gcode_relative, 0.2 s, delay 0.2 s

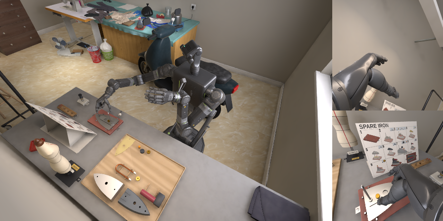R 593 -401 133, 35 46 -82, 84 -54 5, 57, tips 15 -4 125, 15 92 126, 6 44 74, -10 40 66, -22 39 59. L 462 1 508, 53 -83 16, -69 -54 -49, 96, tips 15 12 123, 21 -106 124, 4 -106 125, -13 -107 122, -28 -104 102. Base. Camera 910 508 1088, -51 -44 -74, -68 74 3

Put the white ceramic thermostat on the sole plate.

T1 G91 G1 X-9.1 Y-0.7 Z1.3 A-3.8 B0.4 C7.2 S32.2
T1 M100 (thumb) 0.0 9.5 -0.3
T1 M100 (index) -0.1 -7.3 0.3
